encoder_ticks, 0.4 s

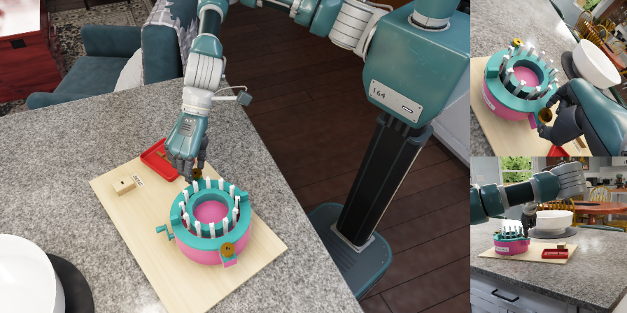R joints 114 60 -119 112 -99 40 -151, 551 -163 109, 3 6 -100, 88 47 5, 19, tips 15 23 124, 15 70 125, 7 44 74, -10 40 66, -22 39 60. Torso joints 718. Base. Camera 785 282 721, -41 -52 -75, -78 62 -1
3342,2734,689,3319,922,2506,332,19,15,23,124,15,70,125,7,44,74,-10,40,66,-22,39,60,718,0,0,2048

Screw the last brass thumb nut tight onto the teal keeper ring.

3344,2730,687,3326,895,2519,381,10,15,29,124,15,64,124,7,44,74,-10,40,65,-21,39,60,718,0,0,2048
